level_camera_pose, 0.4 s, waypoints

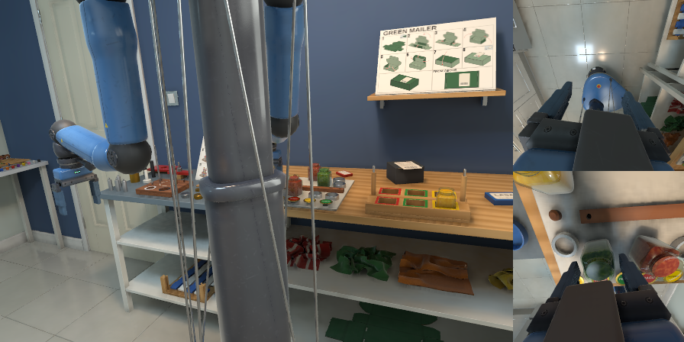R 27 415 1395, 0 100 0, 95 0 -30, 74. L -563 339 1014, 0 100 0, 61 0 79, 94. Base. Camera 1284, -2 26 97, 100 7 0
R507604599500600500595500470074 L359585504500600500561500579094 B500500500

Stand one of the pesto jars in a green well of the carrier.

R507606600500600500595500470074 L359585503
